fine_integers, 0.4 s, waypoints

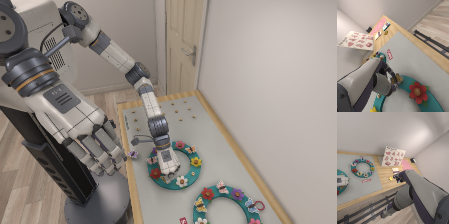R 450 -220 506, 0 0 -100, 98 -21 0, 96, tips 15 -12 123, 21 106 124, 4 106 125, -13 107 122, -28 104 102. L 526 -19 70, 9 0 -100, -57 82 -5, 11, tips 15 -28 124, 16 -65 125, 7 -44 67, -10 -41 59, -22 -41 53. Base. Camera 649 -390 800, -22 70 -68, 95 30 0
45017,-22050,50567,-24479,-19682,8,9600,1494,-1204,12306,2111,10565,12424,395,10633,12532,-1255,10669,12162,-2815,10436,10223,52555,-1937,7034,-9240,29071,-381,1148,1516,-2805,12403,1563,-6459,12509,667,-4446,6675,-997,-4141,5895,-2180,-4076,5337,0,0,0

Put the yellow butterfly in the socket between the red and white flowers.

45042,-22060,50557,-24478,-19682,9,9600,1492,-1200,12307,2112,10562,12425,393,10631,12533,-1256,10666,12164,-2815,10434,10224,52634,-2023,6160,-9367,29029,-375,0,1533,-3237,12314,1621,-6033,12406,665,-4447,6666,-1003,-4154,5885,-2151,-4078,5325,6,-9,2
